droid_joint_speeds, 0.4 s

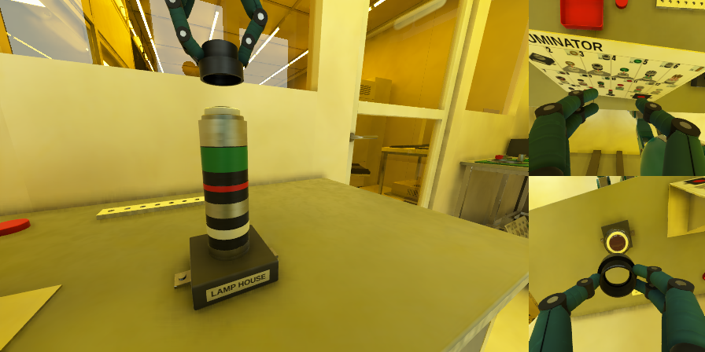R joints 135 55 -89 88 122 -96 -18, 465 -94 308, 0 -1 -100, 19 98 -1, 41, tips 0 -29 145, 12 30 147, -12 28 146. L joints 134 107 -82 125 -66 98 -42, 357 330 307, 24 0 -97, -1 -100 0, 52, tips 0 35 145, 12 -34 146, -12 -34 146. Torso joints 451. Base. Camera 191 -38 197, 89 -39 -22, -40 -91 0

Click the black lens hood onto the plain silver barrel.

[-0.01, 0.07, 0.03, 0.32, 0.01, 0.11, 0.23, 0.79, 0.000, 0.000, 0.000, 0.000, 0.000, 0.000, 0.000, 0.000, 0.000, 0.00, 0.00, 0.00, 0.00, 0.00, 0.00, 0.00, 0.59, 0.000, 0.000, 0.000, 0.000, 0.000, 0.000, 0.000, 0.000, 0.000, 0.000, 0.000, 0.000, 0.000]
